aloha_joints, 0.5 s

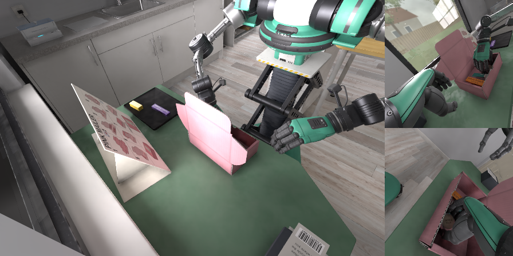R joints 61 27 -65 86 74 -67 -42, 503 -7 23, 6 -11 -99, 3 99 -11, 41, tips 15 19 124, 21 75 125, 3 76 125, -12 69 122, -27 72 109. L joints 49 87 -56 116 115 -22 -30, 491 248 151, 21 -33 -92, -75 54 -37, 40, tips 15 -19 124, 21 -74 126, 4 -74 125, -13 -75 121, -28 -76 109. Torso joints 229. Base. Camera 934 382 643, -43 -56 -71, -73 67 -9
[0.854, 1.526, -0.982, 2.033, 2.009, -0.384, -0.530, 0.42, 0.015, -0.019, 0.124, 0.021, -0.074, 0.126, 0.004, -0.074, 0.125, -0.013, -0.075, 0.121, -0.028, -0.076, 0.109, 1.056, 0.464, -1.128, 1.493, 1.286, -1.167, -0.737, 0.43, 0.015, 0.019, 0.124, 0.021, 0.075, 0.125, 0.003, 0.076, 0.125, -0.012, 0.069, 0.122, -0.027, 0.072, 0.109, 0.229, 0.000, 0.000, 0.000]

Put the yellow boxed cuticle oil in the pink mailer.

[0.854, 1.525, -0.983, 2.032, 2.006, -0.384, -0.528, 0.42, 0.015, -0.019, 0.124, 0.021, -0.074, 0.126, 0.004, -0.074, 0.125, -0.013, -0.075, 0.121, -0.028, -0.076, 0.109, 1.162, 0.525, -1.066, 1.628, 1.343, -1.302, -0.606, 0.54, 0.015, 0.013, 0.124, 0.022, 0.080, 0.125, 0.003, 0.080, 0.125, -0.012, 0.080, 0.122, -0.027, 0.082, 0.109, 0.229, 0.000, 0.000, 0.000]
